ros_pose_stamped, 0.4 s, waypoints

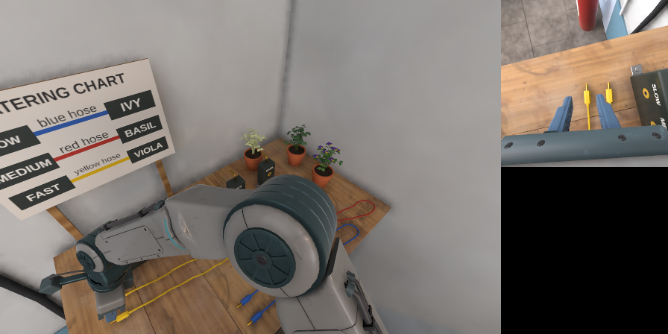R -137 555 953, -33 7 -94, 22 98 0, 36. Base. Head 46 43. Camera -19 210 1549, 51 52 -68, 72 -70 0
pose: {position: {x: -0.1368, y: 0.5553, z: 0.9534}, orientation: {x: -0.110, y: -0.979, z: -0.018, w: 0.171}}
gripper: {position: 0.0357}
base: {forward: 0.0000, left: 0.0000, turn_left: 0.000}
head: {pan: 0.800, tilt: 0.750}

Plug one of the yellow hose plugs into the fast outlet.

pose: {position: {x: -0.1333, y: 0.5582, z: 0.8999}, orientation: {x: -0.116, y: -0.978, z: -0.022, w: 0.171}}
base: {forward: 0.0000, left: 0.0000, turn_left: 0.001}
